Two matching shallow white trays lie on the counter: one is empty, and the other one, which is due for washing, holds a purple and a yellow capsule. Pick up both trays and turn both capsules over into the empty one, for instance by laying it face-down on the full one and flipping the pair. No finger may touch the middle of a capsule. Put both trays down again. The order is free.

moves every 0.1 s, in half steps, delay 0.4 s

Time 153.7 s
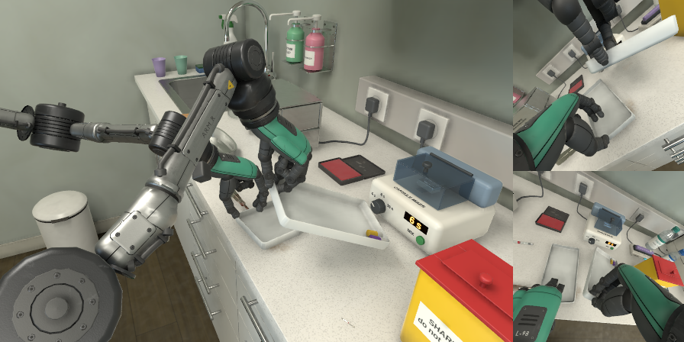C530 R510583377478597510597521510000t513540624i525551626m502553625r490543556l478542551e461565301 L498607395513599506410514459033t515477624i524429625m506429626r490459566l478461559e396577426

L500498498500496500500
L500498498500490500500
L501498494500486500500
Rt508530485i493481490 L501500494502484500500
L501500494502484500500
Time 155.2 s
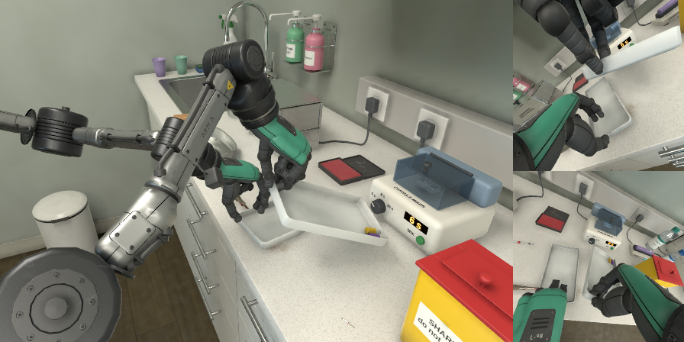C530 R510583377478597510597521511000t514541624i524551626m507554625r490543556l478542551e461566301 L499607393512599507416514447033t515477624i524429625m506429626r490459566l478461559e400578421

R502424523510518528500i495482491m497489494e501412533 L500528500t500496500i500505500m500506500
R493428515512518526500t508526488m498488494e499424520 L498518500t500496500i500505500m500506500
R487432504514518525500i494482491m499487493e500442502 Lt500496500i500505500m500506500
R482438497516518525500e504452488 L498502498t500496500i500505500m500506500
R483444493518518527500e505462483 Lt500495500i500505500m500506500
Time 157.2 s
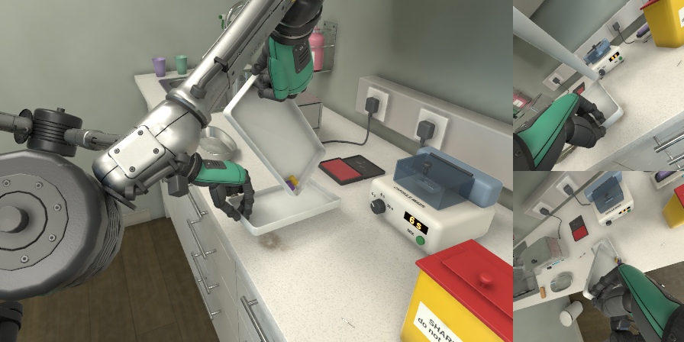C530 R505540389445535575556583502000t514540625i525551626m503553625r490543556l478542551e465542299 L494605388524597509410526464000t515460623i523447625m502450625r491460560l479460554e394580426

hold
L502500500500502500500
R498498500 L500498500t501478490i497513494m503512493r500499499l500499499
hold
R503498496504500503500 L500498500500502500500
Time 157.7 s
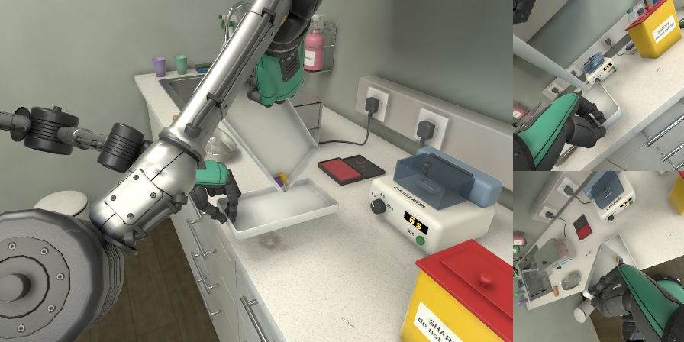C530 R503539388448527581553584506000t514539625i525551626m503552625r490543556l478542551e466550294 L489602382529595509409530472000t515460624i523447625m502450625r490459557l478459552e391580429

R510500491507502507500 L500498500502506500500m498511494r500499499
R518508487514504514500 L500498500502512500500
R523518485519506519500 L500498500502516502500
R525530484523506522500e496542477 L500498500502518502500
R526536480525506522500e494546475 L500498500502514502500t500479491m500513493
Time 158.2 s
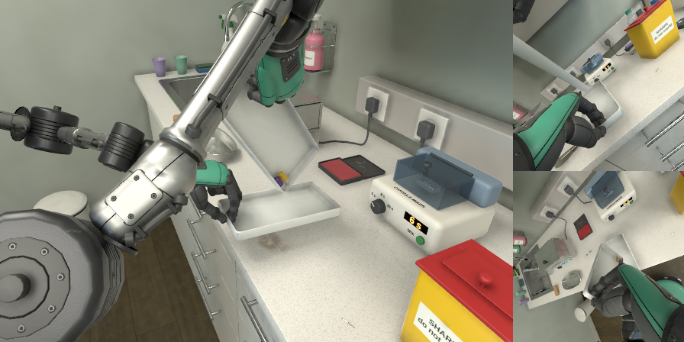C530 R503539388447525581552585508000t514539625i525551626m503552625r490543556l478542551e466550294 L489602382529595508408530474000t516460623i523447625m508449625r490458556l478458551e391580429

R529540474527506523500 L500498500502508500500
R530540468527506523500 L500498500
R530538462527508523500 L500500500500502500500m497512493
R531530460527508523500
R529524462527508521500
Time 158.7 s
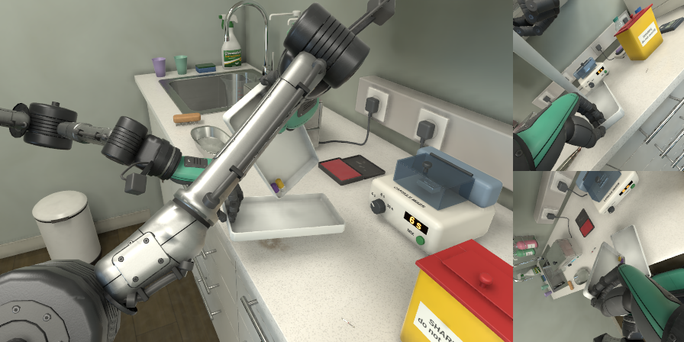C530 R509545384449501586538590521000t514539625i525551626m503552624r490543556l478542551e465558289 L489601382528596507405529486000t515460623i523447625m507448626r490457556l478458551e389579432

R526520464527506521500
R525524461527506519500
R523526457527506519500
R519524460524506516500t508529487m502490494 Lt500479491i498511495m496513492
R513518470518506511500
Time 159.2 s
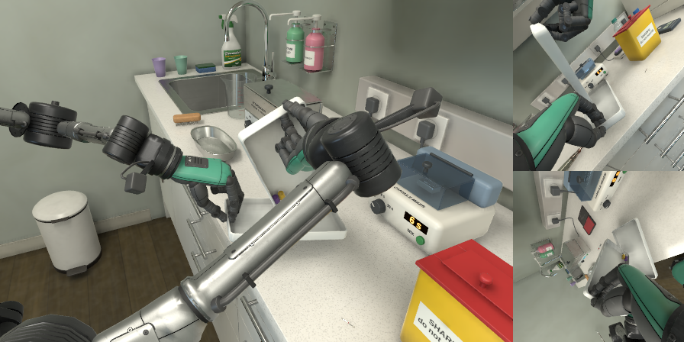C530 R517552375458472586523589540000t515539625i525550626m503552624r490543556l478542551e461570284 L490601382528596506405529487000t515460623i523447625m509448626r490457556l478458551e389579432

R507512483513504506500m501491495
Rm499494497 L498498500
hold
hold
hold
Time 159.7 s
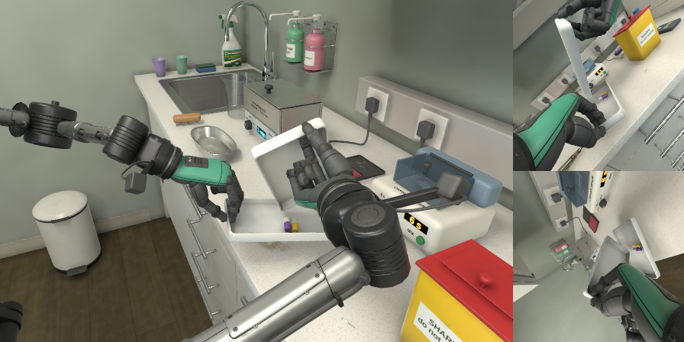C530 R522557366467451581514582556000t515539625i525550626m507552624r490543556l478542551e457578281 L490601382528596506405529487000t515460623i524447625m507448626r490457556l478458551e389579432

Rm499491496
hold
R498498500 Lt501479491m498514491
R498498502
hold
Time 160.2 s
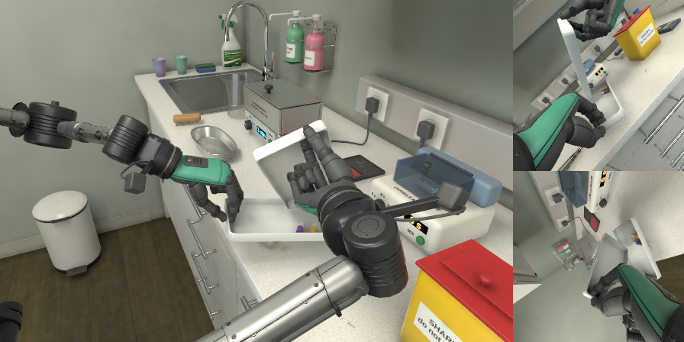C530 R522557365468449580513581557000t515540625i525550626m507553625r490543556l478542551e457580281 L489601382528596506405529487000t515460623i524447625m507448626r490457556l478458551e389579432

R498498500
hold
hold
R496488510494496497500 L507504507500498500500
R492478523487494492500 L516510515500494500500
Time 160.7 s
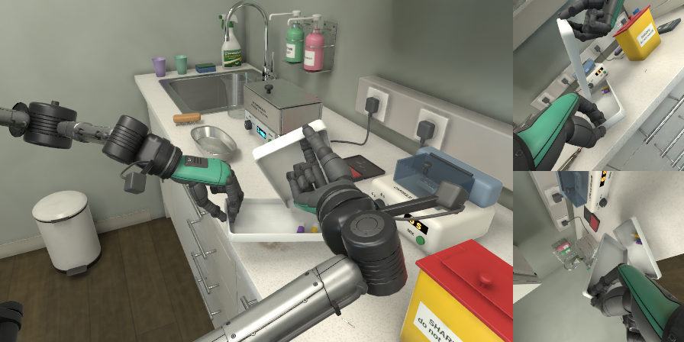C530 R522557366468449580513581557000t515540625i525550626m507553625r490543556l478542551e457580281 L489601382528596506405529487000t515460623i524447625m508448626r490457556l478458551e389579432

R488464537478492486500 L526516527500490500500t501479491i497510496m496515491
R483460544473490481500t509529486i494483492m498492496 L531522533498486502500
R478460545471488479500 L533526534498484502500
R477468543471486479500 L532528530498482502500
R478476537471486477500m499491495 L525530522500480502500e517500483
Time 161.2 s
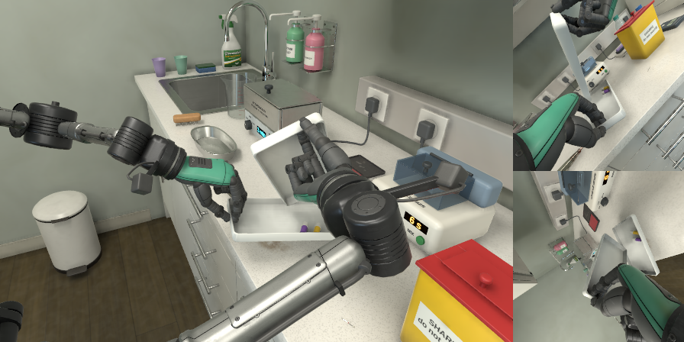C530 R521555368464455581515584553000t515540625i525550626m507553625r490543556l478542551e458577282 L491603384527596507405528485000t515460623i524447625m508448626r490457556l478458551e389579432

R477482531471488477500 L516532515499480504500
R475490526472488475500 L509530510500482502500
R476496522474488475500 L503528505498484502500
R479502519474486473500 L502524502500486502500
R479508515476488476500 L500520500500490502500
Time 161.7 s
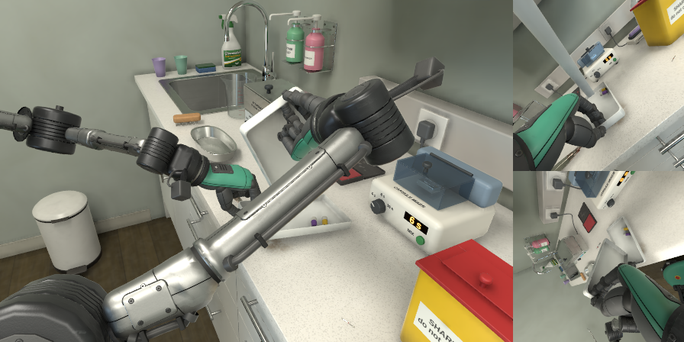C530 R515548379448484584526591533000t515540624i524552626m506553625r490543556l478542551e463563289 L499610392524597509408525470000t515460623i523447625m508448626r490457556l478458551e393580428

R485510508481490479500 L500516500500494500500
R489510504486492484500 L500510500500496500500t502479491m497516490
R494506501491496490500 L500504498
L500500500500498500500m497515491
Lm500513492
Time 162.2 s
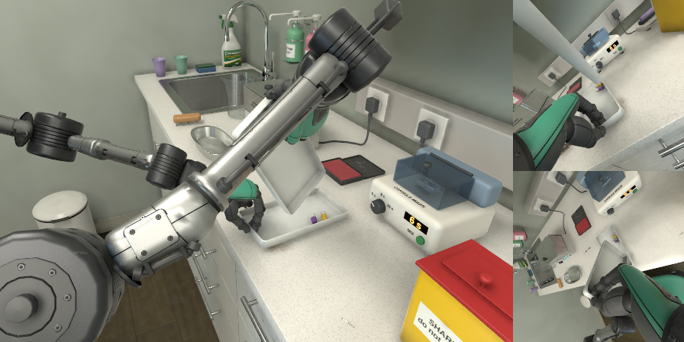C530 R510549384439514578543589517000t515540624i524552626m506553624r490543556l478542551e465554294 L500617393520597511412523459000t515460623i523447625m508449625r490457556l478458551e395582423

hold
hold
R492500499497496493500 L500498498497500506500t501489496i500506498m501508496
R485500495494494487500 L500498498496500510500t501500500i501500500m502501500
R475504490491490480500 Lt501501500i500499500m502499500
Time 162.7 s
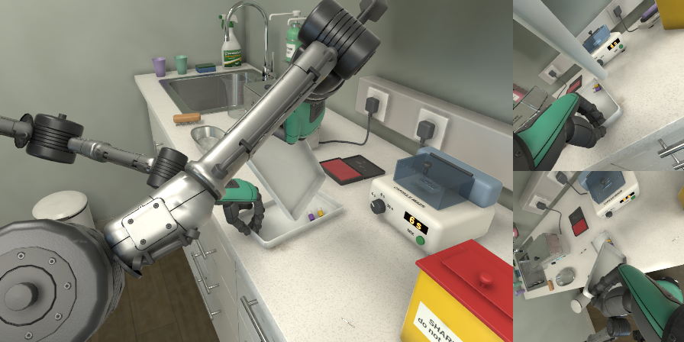C530 R509551384439522576547587513000t515540624i524552626m506553624r490543556l478542551e465552294 L500618393520597511412523457000t515461623i522447625m505450625r490457556l478458551e395582422

R470506485488488474500e503504472 L500498502t500501500i499498500m501498500
R468510485486488471500e503504470 Lt500501500i499498500m501497500
R470510485484488471500e502500474 Lt500502500i499497500m500497500
R472516485484486471500 L498498500t500508500i500491500m500489500r500500503l501502502
R476514488485486469500 L500496500t500514500i501486500m500484500r500501504l500501503
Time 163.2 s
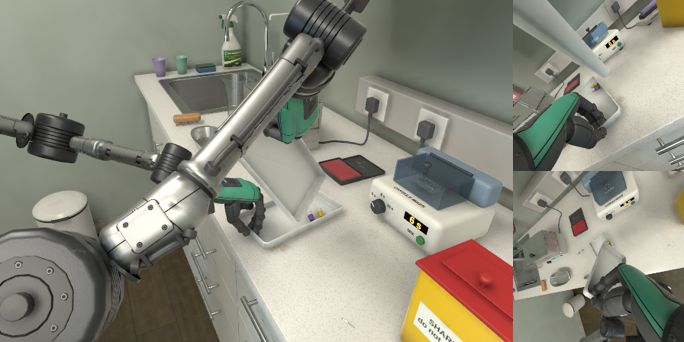C530 R505552382438531571555583512000t515540624i524552626m506553624r490543556l478542551e465553293 L500618392516598509412519457001t515463624i523446626m505448625r490457556l478458551e396582422

R480518487487486469500 L500496500t500518500i501483500m501481500r500502507l501502506
R482520487486486471500t507528487m500491496 L500492500t500513500i501487500m501486500l500501504
R484522485484486471500 L498478500t500507500r500500504
R486524488484486471500 L496460501r500500502l500500502
R490528486484488471500 L486442512r500500502
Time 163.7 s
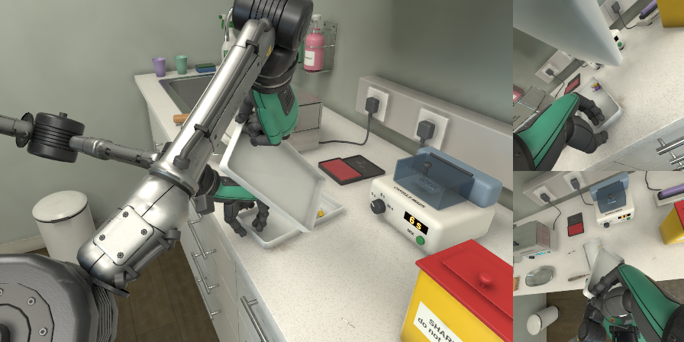C530 R498556378442556559574567509000t516540624i524552626m506553624r490543556l478542551e466554286 L500617393516598509412519457024t515473624i523434625m505434625r490458559l478459553e396581422

R494532487484488471500 L472432524
R498532488487486469500 L450432543r500500502l500500501e469480552
R500534488487486469500 L434442558e449482565
R504538488484488471500 L422456568e432486568
R508540489484488471500 L418464570498500502500l501500501e423486564
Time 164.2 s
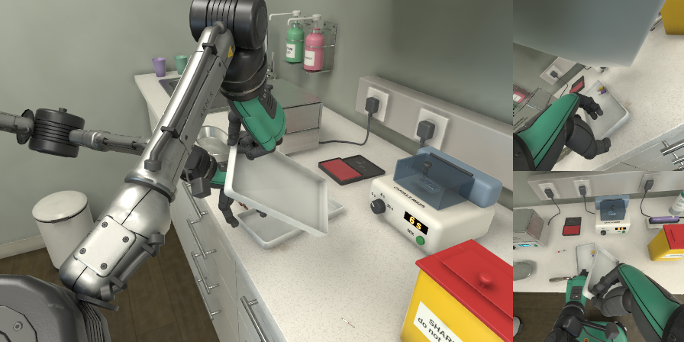C530 R496564374452576544587548511000t515541624i524552626m507554625r490543556l478542551e466555282 L498609394516598509412519457044t515483624i523424625m506424625r490459565l478460558e396580424

R512544490487486469500 L416472569
R516548488487486469500 L420478566l501501501
R520550487485488469500 L437484552
R524552488484488471500 L457490538
R530556489486488471500 L479494519
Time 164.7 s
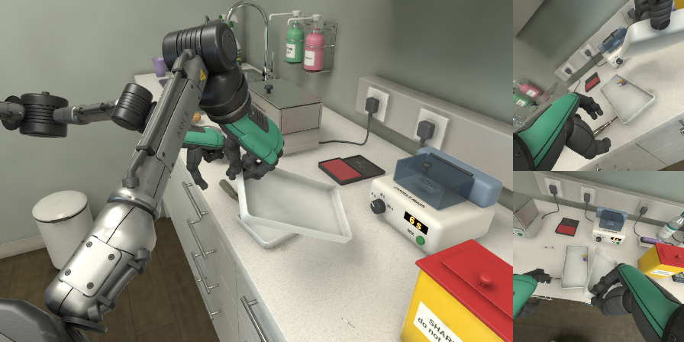C530 R497574371470591528595526518000t515541624i524552626m507554625r490543556l478542551e465556277 L481596409517598509412519457045t515483624i523424625m506424625r490459566l479460559e383576438

R534562489487488469500e496510487
R536572492486488471500e494514487
R536578492488488474500e494520489
R526584492491492480500e491528492
R513582496494494487500e491530494
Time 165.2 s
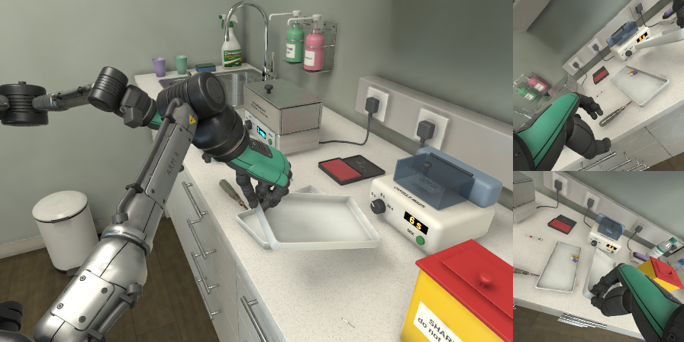C530 R504588367492599514596504527000t515541624i524552626m507554626r490543556l478542551e464560273 L469593419517598508412519457045t515483624i523424625m506424625r490459566l479461560e368572447

R502572498e490526496
R498564498t508526488m499489494e490524498
R496550499e492518499
R496540499
R498530500
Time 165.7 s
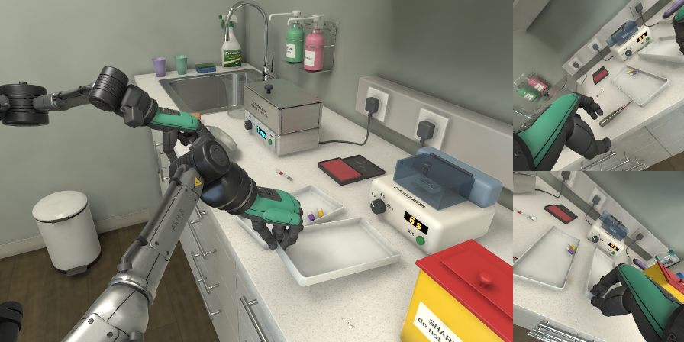C530 R511608365508600505593491535000t515541624i524552626m507554626r490543556l478542551e462565271 L469593419516598509412518457045t515483624i523424625m506424625r490459566l479461560e368572447

R500520500
R500510500
hold
hold
R500498500497500504500t506521491i496486494m498493496
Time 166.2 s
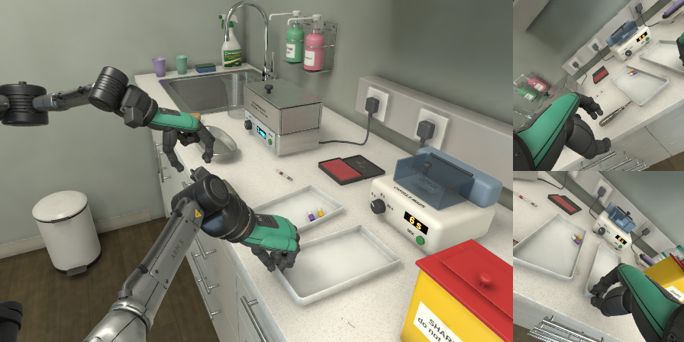C530 R511619365509599505593490535000t516541624i524552626m508554625r490543556l478542551e461570271 L469593419516598509412518457045t515483624i523424625m506424625r490459566l479461560e368572447

R500498500497500508500t502507498i499495498m499498499
Rt500499500i500501500m500501500
R500498500t500499500i500501500m501501500
Rt500499500i499502500m501502500
R500496500t501498500i500502500m501502500 L498500500
Rt501495500i500507500m500505500r500499501l500499501
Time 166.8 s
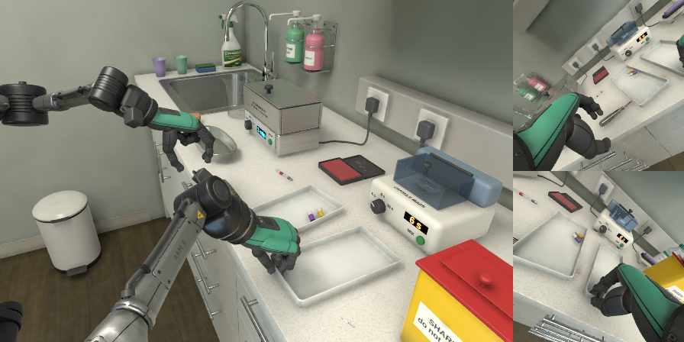C530 R511620365506600504593493535000t516540625i524552626m507554625r490543556l478542551e461570272 L469593419516598509412518457045t515483624i523424625m506424625r490459566l479461560e368572447

R500496500t500490500i500513500m499510500r500499502l501497503
R500496500t499486500i500516500m499514500r500500505l500499504
R500492500t499483499i500516499m499517500r500499504l500499503
R500482500t500488499m499511500r500499507l500500506
R498468498
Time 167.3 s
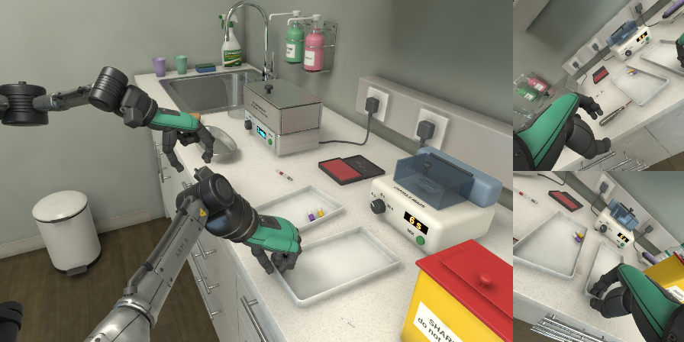C530 R511620365505600504593494535006t516536625i524556626m508558625r490542556l478541551e461570272 L469593419516598509412518457045t515483624i523424625m506424625r490459566l479461560e368572447

R497450495t500498500r500499504
R491436492
R479430482r500500501l501500501
R464430470e504470466
R454440460
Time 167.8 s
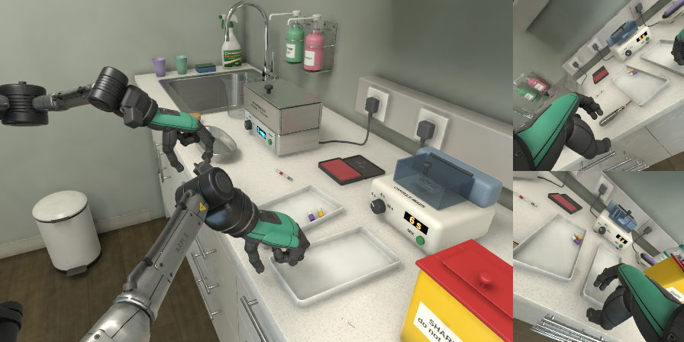C530 R511617365505600504593494535043t515518624i524575625m507576625r490541563l478539557e461568272 L469593419516598509412518457045t515483624i523424625m506424625r490459566l479461560e368572447

R451452455
R457468463
R470480473
R484490485
hold
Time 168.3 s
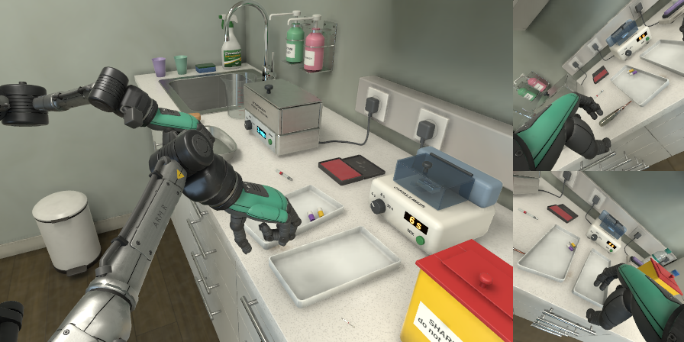C530 R504600359506600504593493535044t515517624i524576625m506576625r490540566l479539560e462562265 L469593419516598508412518457045t515483624i523424625m506424625r490459566l479461560e368572447

hold
hold
hold
hold
hold
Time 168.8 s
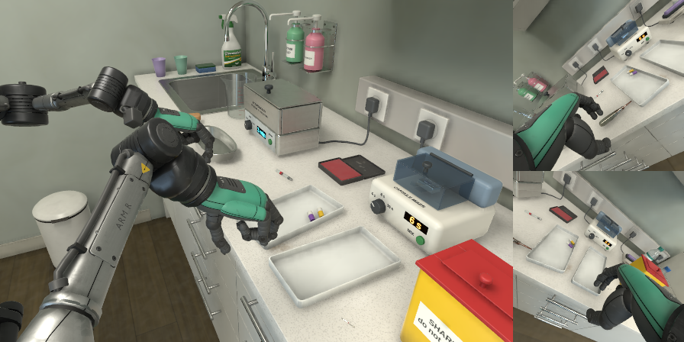C530 R498595354505600504593493535044t515517624i524576625m506576625r490540566l479539560e460561259 L469593419516598509412518457045t515483624i523424625m506424625r490459566l479461560e368572447

hold
hold
hold
hold
hold
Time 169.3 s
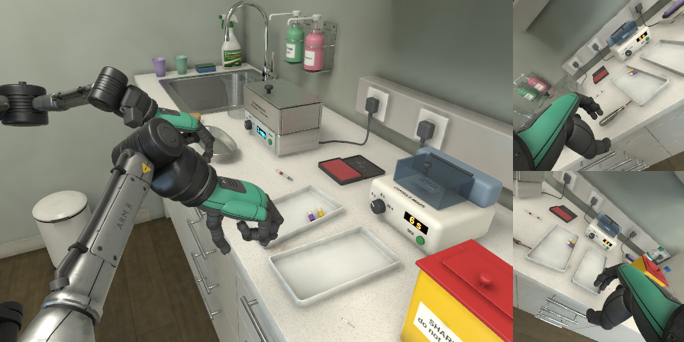C530 R498595354505600504593494535044t515517624i524576625m506576625r490540566l479539560e460561259 L469593419516598509412518457045t515483624i523424625m506424625r490459566l479461560e368572447

hold
hold
hold
hold
hold
